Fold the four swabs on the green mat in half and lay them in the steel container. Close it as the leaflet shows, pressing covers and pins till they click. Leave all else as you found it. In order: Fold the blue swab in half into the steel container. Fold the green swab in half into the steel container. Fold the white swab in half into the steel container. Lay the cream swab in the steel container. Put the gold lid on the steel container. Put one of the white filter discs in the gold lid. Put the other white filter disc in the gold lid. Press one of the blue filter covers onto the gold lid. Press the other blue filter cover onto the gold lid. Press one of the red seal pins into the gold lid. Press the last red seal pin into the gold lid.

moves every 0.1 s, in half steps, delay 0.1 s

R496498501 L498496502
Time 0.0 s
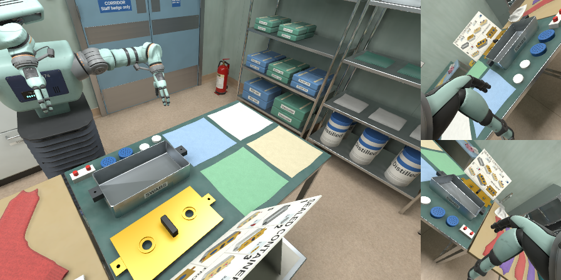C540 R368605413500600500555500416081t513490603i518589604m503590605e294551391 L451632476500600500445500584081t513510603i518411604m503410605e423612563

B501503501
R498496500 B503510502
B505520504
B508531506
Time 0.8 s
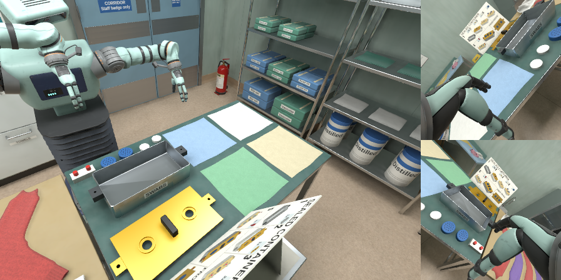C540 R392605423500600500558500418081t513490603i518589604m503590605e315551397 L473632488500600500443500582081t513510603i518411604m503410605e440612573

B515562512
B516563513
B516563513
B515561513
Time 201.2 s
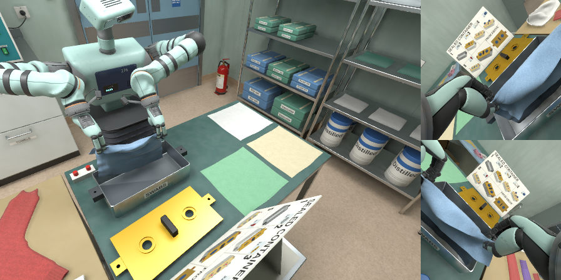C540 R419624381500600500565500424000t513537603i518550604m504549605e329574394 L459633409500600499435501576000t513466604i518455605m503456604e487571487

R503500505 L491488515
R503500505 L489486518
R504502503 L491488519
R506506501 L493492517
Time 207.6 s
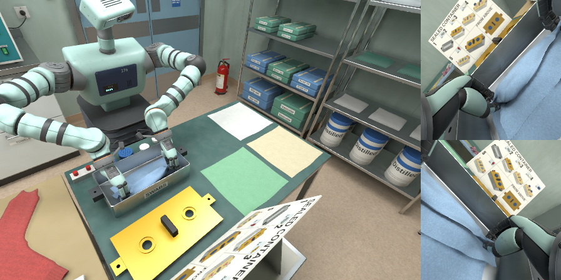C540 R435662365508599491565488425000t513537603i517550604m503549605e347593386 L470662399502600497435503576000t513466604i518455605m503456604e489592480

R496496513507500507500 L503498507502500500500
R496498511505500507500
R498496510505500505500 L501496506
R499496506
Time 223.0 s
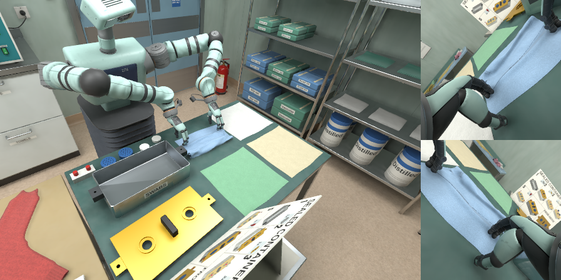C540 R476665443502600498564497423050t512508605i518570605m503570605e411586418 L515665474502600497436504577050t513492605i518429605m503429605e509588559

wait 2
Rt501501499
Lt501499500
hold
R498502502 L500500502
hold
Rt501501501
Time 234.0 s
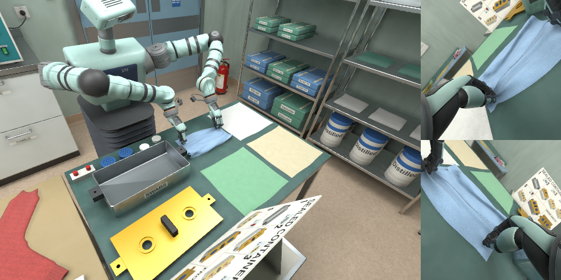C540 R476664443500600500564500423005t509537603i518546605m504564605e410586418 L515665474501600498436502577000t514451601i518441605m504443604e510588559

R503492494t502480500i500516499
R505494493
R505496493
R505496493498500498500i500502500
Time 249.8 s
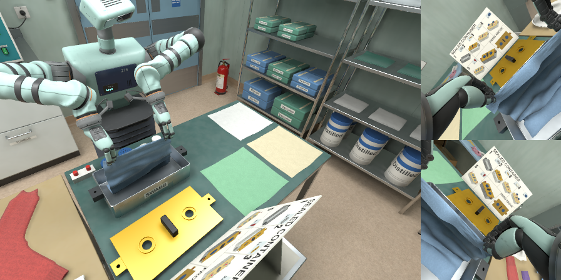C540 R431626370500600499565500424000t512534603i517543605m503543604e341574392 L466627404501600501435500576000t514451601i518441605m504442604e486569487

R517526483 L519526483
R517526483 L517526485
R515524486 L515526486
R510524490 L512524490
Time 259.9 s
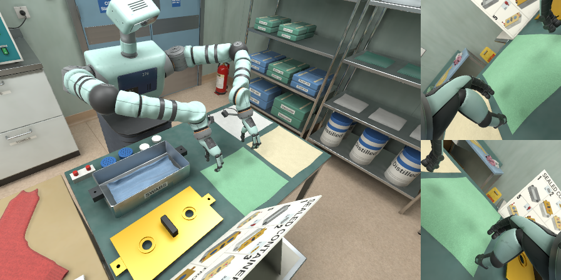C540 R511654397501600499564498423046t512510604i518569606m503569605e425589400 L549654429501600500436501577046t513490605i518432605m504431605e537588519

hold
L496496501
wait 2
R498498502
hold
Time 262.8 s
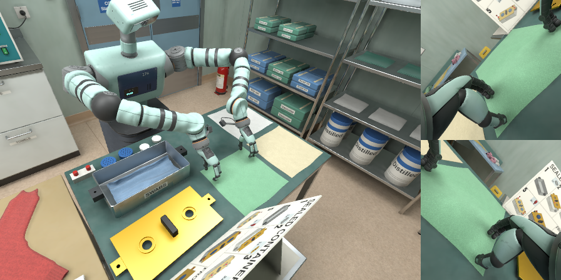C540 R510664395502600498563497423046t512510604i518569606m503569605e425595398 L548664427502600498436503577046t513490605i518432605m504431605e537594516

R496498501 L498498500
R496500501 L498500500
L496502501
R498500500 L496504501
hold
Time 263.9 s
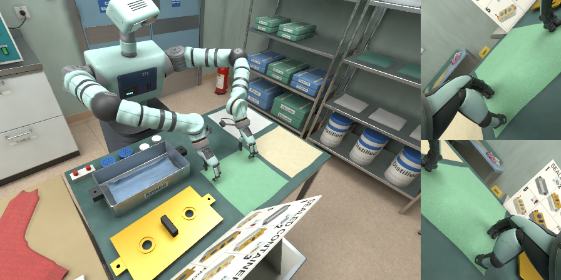C540 R510665395502600498563498423047t512510604i518569606m503569605e425596398 L548665427502600498436502577045t512490604i518432605m504431605e537594516

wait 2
R498500500500500500500t500507500i500495500m500494500 Lt501494500i500506500m500506500
Rt500512500i500489500m500489500 L498502502500500500500t501488500i500511500m500511500
R498500500500500500500t500513500i500488500m500488500 Li500512500m500512500
Rt501500500i500487500m500488500 Lt500498500i500512500m500512500
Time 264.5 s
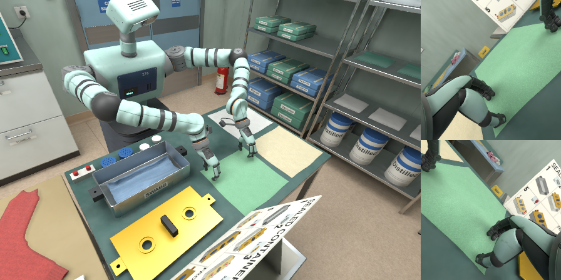C540 R510664396501600499564498423037t512513605i518562606m503562606e425596399 L548665427501600499436502577036t512488605i518439605m504438605e537594516

Rt502516496i499489497m500494498 L500502498t502482496i500510497m500505498
Rt504534488i499479492m501489496 Lt500500499i500502500m500501500
R498500500t506546477i499474486m501487493 Lt501492499i500504499m500502499
Rt505536480i499479489m501488495 Lt502479494i499513496m500508498
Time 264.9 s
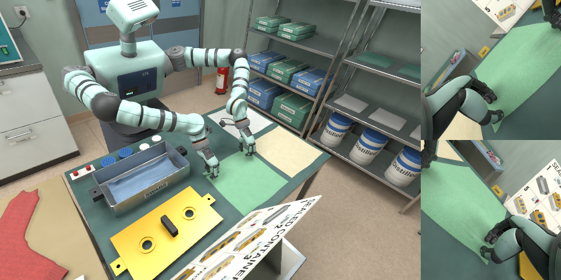C540 R510665395501600499564498423003t514533601i517545602m504551603e425596399 L548665427501600499436502577022t513482604i518448604m504445605e537594516

Ri499480490m500491497 Lt500496501i500500501m500502501
R498498502t503527484i499481490 Lt501493499i500501500m500501500
Rt503525486i499482491m500493498 Lt502484494i500509496m500506498
R496500499t502521490i499484493m500495498 Lt499501502i500496501m500498501
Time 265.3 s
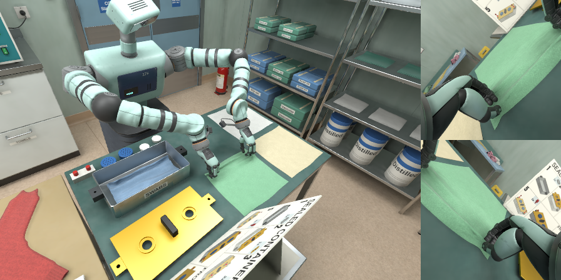C540 R510665395501600498563498423000t515534601i518546603m504546602e425596398 L548665427502600498436502577008t513472603i517452604m504450604e537594516

Rt501515494i499488496m500496499 Lt500494499i500503499m500502500
R498502500t500508498i500491498m500498500 L498500500t501485494i499510496m500505498
Rt500505499i501494499m500499501 L498502500t502483492i499513495m500508497
Rt499503500i500495499 Lt501491497i499507498m500504499
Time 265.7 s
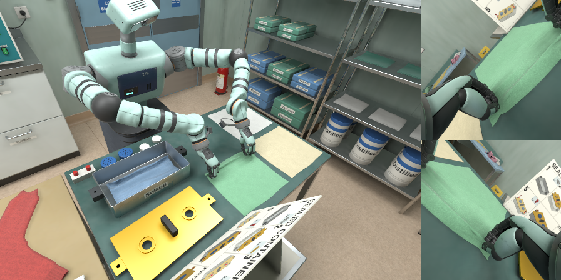C540 R510665395501600498563498423000t514534602i517546604m504546604e425596399 L548665427502600498436502577000t513464601i518457603m504454603e537594516

Rt499501500i500497499m500499500 Lt500511504i500490503m500492503
Rt499499501i500498500m500500501 Li500488503
R498498500 L498498500i501487503
Lt500508502i501488502m500495501
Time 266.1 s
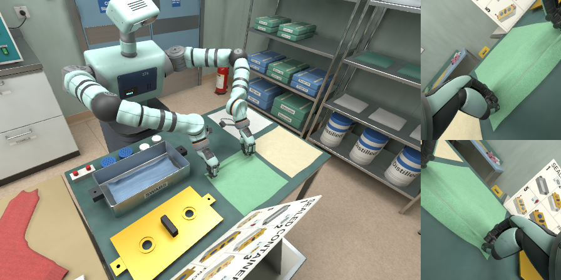C540 R510665395501600498563498423001t514533603i518546605m504546604e425596399 L548665427502600498436503577004t513468603i517452605m504451604e537595516

Lt500508502m500496501
Rt500501500i500498500 Lt500508502i501492501
Lt500508502
Rt500503499i500497499m500499499 Lt500509502i500496501
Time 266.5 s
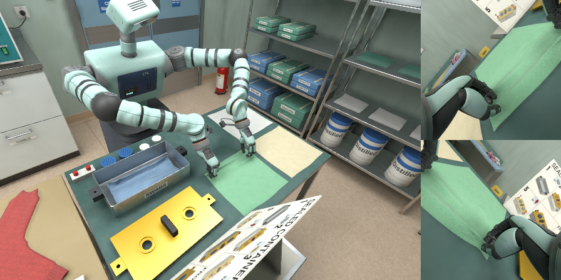C540 R510665395501600498563498423001t513532603i518545605m504546605e425596399 L548665427502600498436503577012t513470604i518444605m504447605e537594516

Rt500509497i499493497m500497499 Li500498501m499499501
Rt501513495i499490496m500495498 L498502502t500509502i500500501
Lt500509502
Rt501513495 Lt501509502i500501500m500500501
Lt501509501i500501499
Li500502499
Lt500509501i500503499m501500500
hold
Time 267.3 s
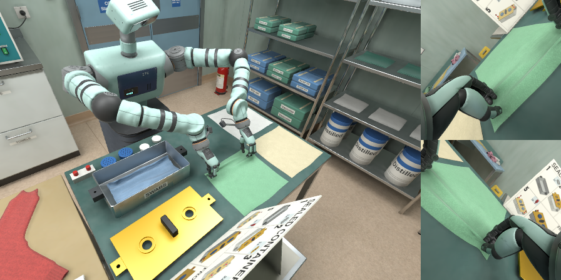C540 R510665395501600498564498423000t513532603i518544605m503545605e425596399 L548665427502600498436503577015t513474604i518446605m503447606e537594516

Lt500513501i500497500m500495500
L495500503t500520500i500490500m500488499
L496496501t500528499i500485500m500480499
L498494502t500529498i500487500m500483499
L498492502t500522497m500492500
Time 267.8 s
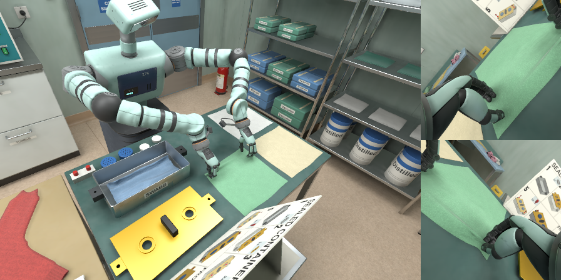C540 R510665395501600498564498423000t513532603i518544605m503545605e425596399 L548665427502600498436502577036t513486605i518439605m504437605e537594516

L500492500t500505499m500499500
L501494496502500502500t500491501
L501494494t500486502m500502500
L503496496m500501500
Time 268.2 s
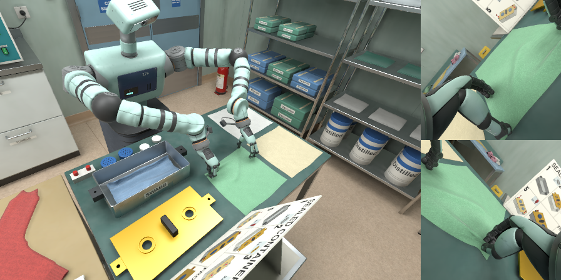C540 R510665395501600498564498423000t513532603i518544605m503545605e425596399 L548664427501600499436501577060t513502603i518431605m504429605e537594516

Rt501514495 Lt500494500
Lt500497500
hold
hold
Rm500495498
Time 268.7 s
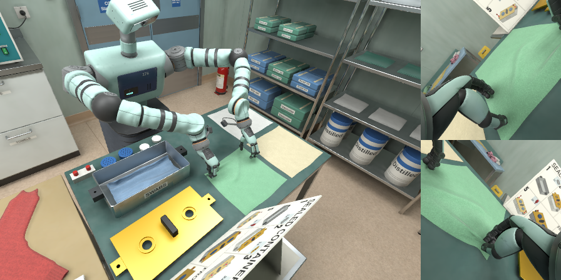C540 R510665395501600498564498423000t513532604i518544605m503545605e425596399 L549664426500600499436501577048t513491604i518431605m504430605e537594515

Ri499490496
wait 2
L493496503502500500500
Ri499489496 L490494508
L490494510
L490496508
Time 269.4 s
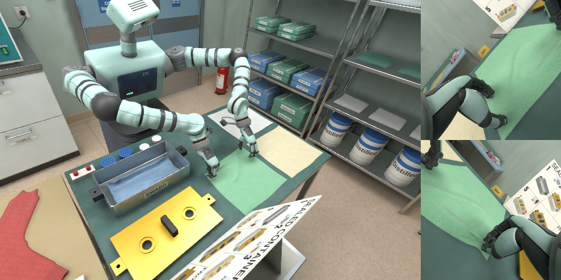C540 R510665395501600498564498423000t513532604i517544605m503544605e425596399 L548663427500600500436500577048t513491604i518431605m504430605e537593516

Rt502515494i500489495 L493500505
Rm501495498 L495504503
L496504501
hold
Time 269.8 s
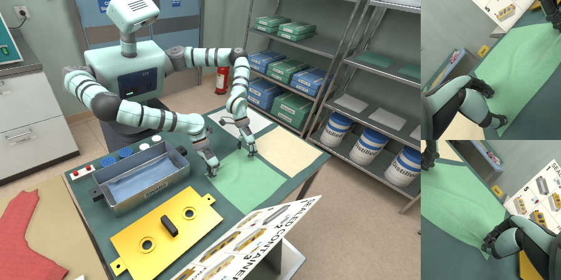C540 R510665395501600498564498423000t513532604i517544605m503544605e425596399 L547664428500600500436500577048t513491604i518431605m504430605e538594517

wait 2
L498498500
L498500500
L498504500
L498506502
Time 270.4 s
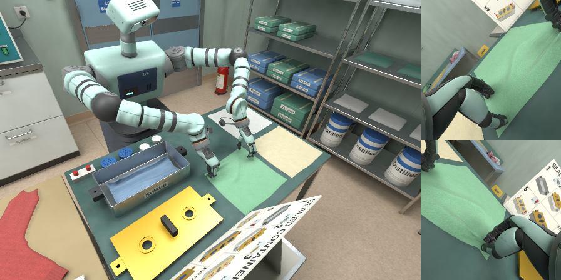C540 R510665395501600498564498423000t513532604i517544605m504544605e425596399 L547665428500600500436500577048t513491604i518431605m504430605e538594517

L498506502
hold
hold
Li499499500m500500501
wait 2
Lt499499500
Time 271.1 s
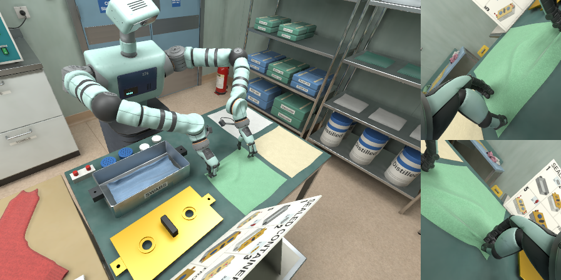C540 R510665395501600498564498423000t513532604i517544605m504544605e425596399 L547665428500600500436500577049t513492604i517430605m504430605e538594516

hold
Li501500500
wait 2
L498504502t500494500i500505500m500506500
Lt500488500i500511500m500511500
Lt500488500i500512500m500512500
Lt500488500i500512500m500499500
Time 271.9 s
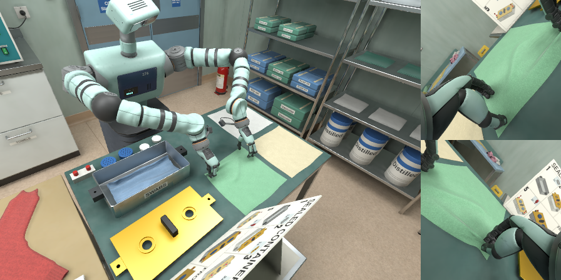C540 R510665395501600498564498423000t513532604i517544605m504544605e425596399 L547665428501600500436501577045t513490605i518434605m503431605e538594516

Lt501492499i500505499m500504499
Lt502474493i499515495m500510497
L500504500t505459482i499523489m501518494
Lt506457478i499524488m501517494
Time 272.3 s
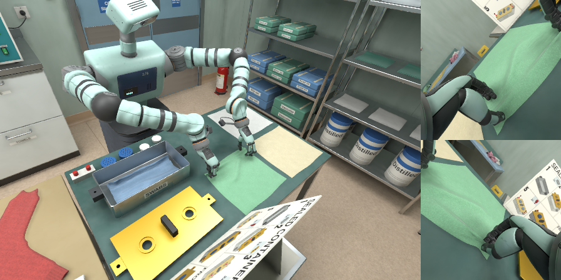C540 R510665395501600498564498423000t513532604i517544605m504544605e425596399 L547665429500600500436500577028t513483604i518446604m503437605e538594516

Lt504472483i500518491m500514496
Lt504473484
Lt504473484i500520491
Li500521490m500505499
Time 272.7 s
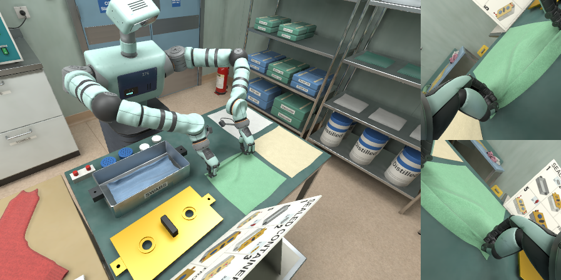C540 R510665395501600498564498423000t513532604i517544605m504544605e425596399 L547665428500600500436500577000t513465601i517454602m504455600e538594516

Lt504476487i500520492m501504500
Lt503481491i500516494m501502501
Lt502485494i500513496
Lt502486495
Lt502487495i499512496m500502500
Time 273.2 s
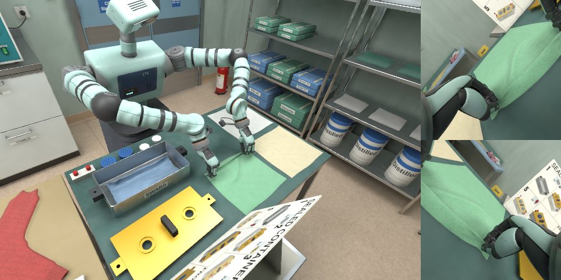C540 R510665395501600498564498423000t513532604i517544605m504544605e425596399 L547665428500600500436500577000t513466602i517454604m504455602e538594516

Lt501488496
Li498511496
hold
hold
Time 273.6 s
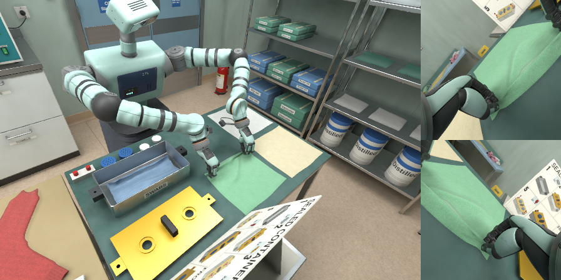C540 R510665395501600498564498423000t513532604i517544605m504544605e425596399 L547665428500600500436501577000t512466603i517455605m504455603e538594516

R498496500 L498500502
R498494500 L498496500
R498490500 L498492500
R498486500 L498488500
R498482500 L498482500t502488496
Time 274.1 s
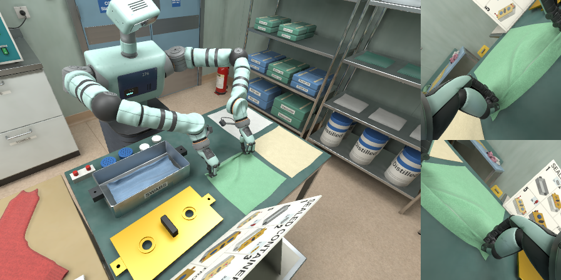C540 R510664395501600498564498423000t513532604i517544605m504544605e425595399 L547664428500600500436500577000t512466603i518455605m504455603e538594517

R498478500 L498478500
R498476500 L496474497
R500476498502500500500 L499474496t502488495
R500476498 L499476496
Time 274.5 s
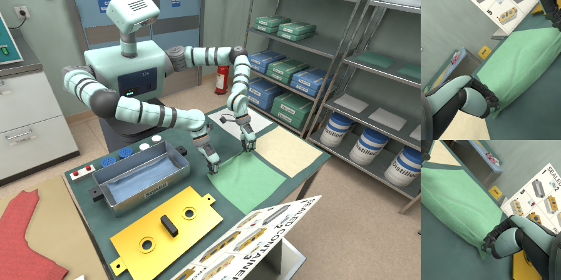C540 R511659395501600499564498423000t513532604i517544605m504544605e425593399 L548660428500600500436500577000t512466603i518455605m504455603e537592517

R498480498 L498478498
R498484500 L498480500
R498484500 L498484500
R498486500 L498488500
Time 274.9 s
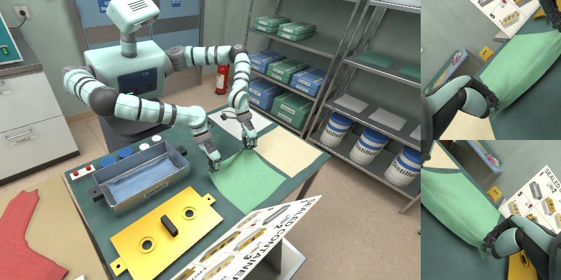C540 R511656394501600499564499423000t513532604i517544605m504544605e424591399 L548656427500600500436500577000t512466603i518455605m504455603e537590517

L498490500
hold
R496496499
hold
hold
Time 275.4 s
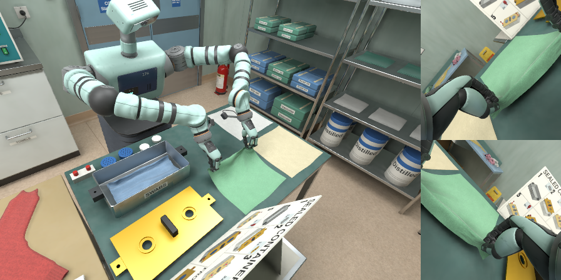C540 R511654394501600499564499423000t513532604i517544605m504544605e424590399 L548655427500600500436500577000t512466603i518455605m504455603e537590517

hold
R498488502 L498488500
R498476500 L498476498
R498464500 L500462498
R498454498 L501452496
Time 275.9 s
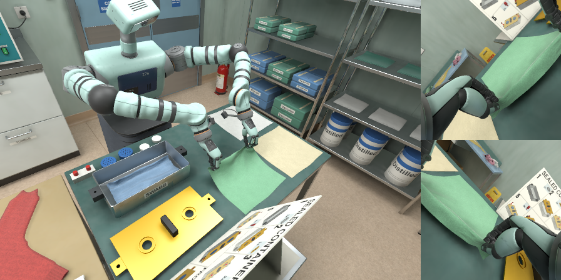C540 R511652394501600499564499423000t513532604i517544605m504544605e424589399 L548653427500600500436500577000t512466603i518455605m504455603e537589517

R501440496 L501442494
R501432496 L501432494
R498428498 L501428496
R494428501 L498428498e489470496
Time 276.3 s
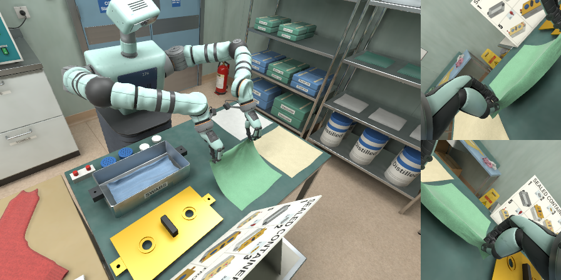C540 R512640393501600499564499423000t513532604i517544605m504544605e423582400 L549641425500600500436500577000t512466603i518455605m504455603e536584518

R491430503 L494430501
R489430504 L491430503
R486430508 L487430506
R484432509 L484430509
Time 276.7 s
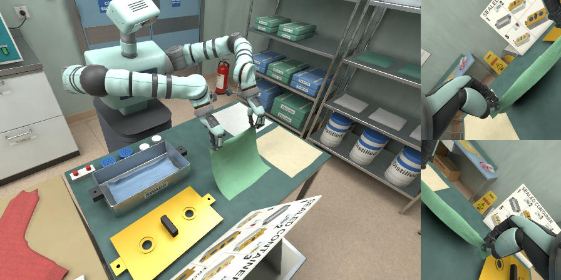C540 R511625394501600499564499423000t513532604i517544605m504544605e421574402 L549625425500600500436500577000t512466603i518455605m504455603e534577519

R480432513 L480432513
R478432512 L478434512
R474440512 L474438512
R468446511 L468442511
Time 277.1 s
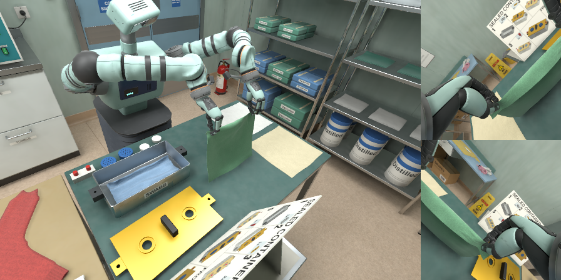C540 R508610396501600499564499423000t513532604i517544605m504544605e417566404 L545611428500600500436500577000t512466603i518455605m504455603e532572521

R460452509 L460450509
R452458506500498500500 L454460506
R444466505 L444468505
R439474502 L437474503
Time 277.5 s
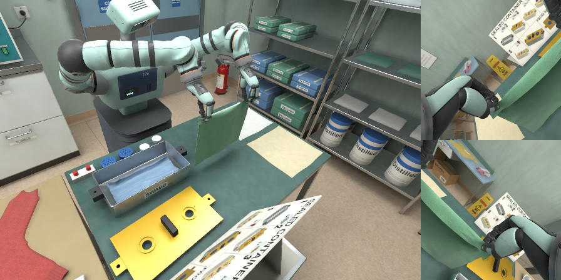C540 R500600398501600499564498423000t513532604i517544605m504544605e409560403 L538600430500600500436500577000t512466603i518455605m504455603e529567522

R433480500 L433478502
R431484502 L431482502500498500500e482472489
R431486502e445498480 L429484502
R431484500 L429484502
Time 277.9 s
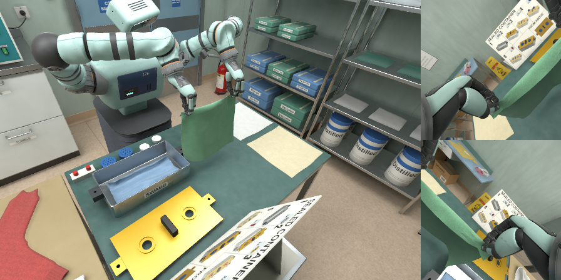C540 R486596398501600499564498423000t513532604i517544605m504544605e396556400 L523596430501600500435501576000t512466603i518455605m504455603e526561521

R431484500502498502500 L431486502
R431484500 L433484502
R431486498 L431484500
R433488499 L431486498
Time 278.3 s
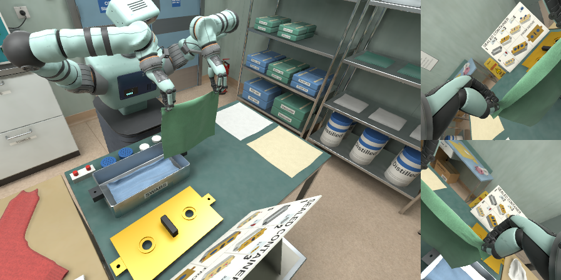C540 R470593398501600499565499424000t513532604i517544605m504544605e382555397 L508593430501600500435501576000t512466603i518455605m504455603e521555518

R434490495 L432488494
R435492489 L435490489
R436494483 L436494483
R437496479 L435498478
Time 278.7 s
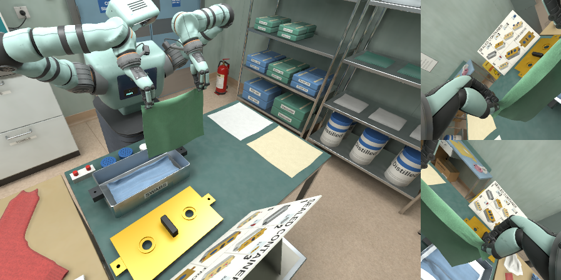C540 R456591397501600499565499424000t513532604i517544605m504544605e368557396 L493591429501600500435501576000t512466603i518455605m504455603e514550513

R437498475 L435500475
R438500471 L438500473
R438502471 L440500471
R438502471 L440500471
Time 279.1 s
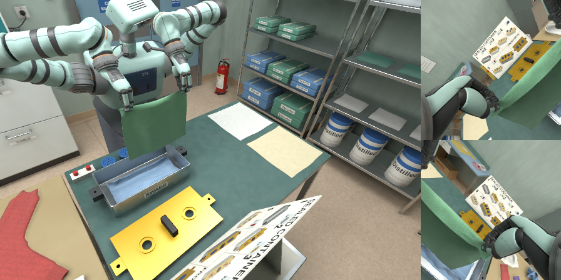C540 R441591391501600500565499424000t513532604i517544605m504544605e353562396 L479591423501600500435500576000t512466603i518455605m504455603e506546503

R440500471 L438502471
R442500474 L440502473
R450500475 L449500477
R459500481 L458500483
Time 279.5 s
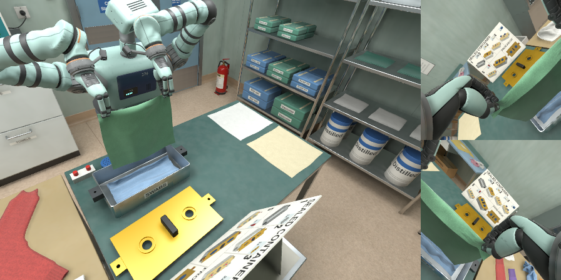C540 R428593384501600500565499424000t513532604i517544605m504544605e340568398 L465592416501600500435500576000t512466603i518455605m504455603e495544494

R470498487 L470500487
R479498492 L479498492
R490498498 L490498498
hold
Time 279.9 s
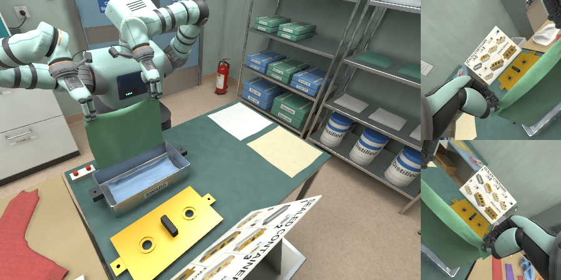C540 R420593380501600500565499424000t513532604i517544605m504544605e334572400 L458593412501600500435500576000t512466603i518455605m504455603e489544489

hold
hold
hold
hold
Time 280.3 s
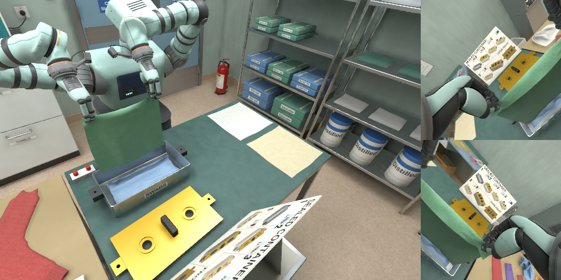C540 R420593380501600500565499424000t513532604i517544605m504544605e333573400 L457593412500600500435500576000t512466603i518455605m504455603e489544489

hold
R499496504
hold
R501496506 L503496507
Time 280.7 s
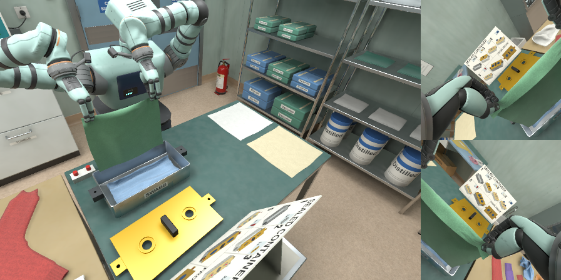C540 R420593380501600500565499424000t513532604i517544605m504544605e333573400 L457593412501600500435500576000t512466603i518455605m504455603e489544489

R503496507
hold
hold
R500496502 L502498502500498500500
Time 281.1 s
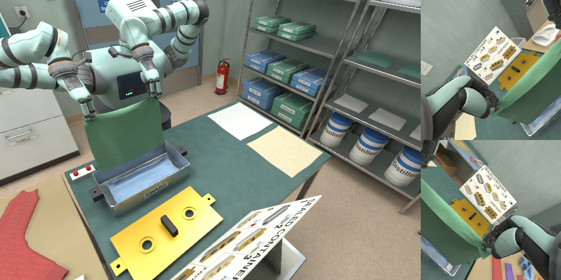C540 R420593380501600500565499424000t513532604i517544605m504544605e334572400 L458593412501600500435501576000t512466603i518455605m504455603e489544489

hold
hold
L499496504
hold
hold
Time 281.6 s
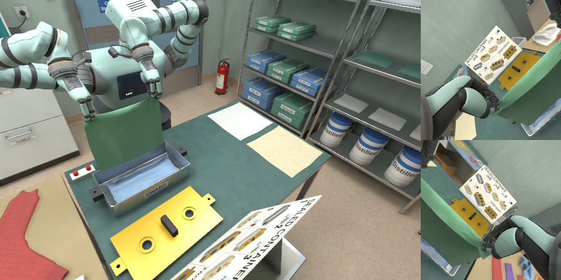C540 R420593380501600500565499424000t513532604i517544605m504544605e334572400 L458593412501600500435500576000t512466603i518455605m504455603e489544489

hold
L499498504
R499502504 L499504504
R499508504 L499510504
R499516504 L501516504
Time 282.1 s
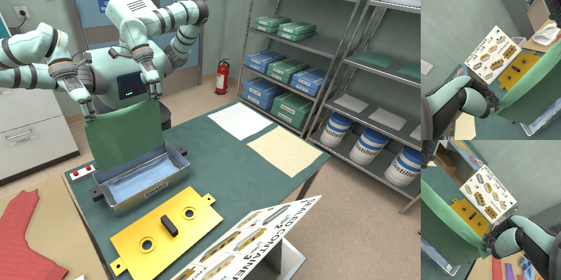C540 R420594380501600500565499424000t513532604i517544605m504544605e333573400 L458594412500600500435500576000t512466603i518455605m504455603e489544489

R499522504 L501520504
R499528504 L499528504
R501534504 L499534504
R499536504 L499536504
